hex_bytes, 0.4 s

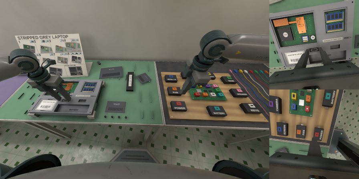R 261 419 316, 0 100 0, -4 0 -100, 0. L -413 480 314, 0 100 0, 100 0 -3, 48. Base. Camera 554, 0 78 62, 100 0 0

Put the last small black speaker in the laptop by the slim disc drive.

800800800800800800FFF8017FF7B3800800800A0C800800800
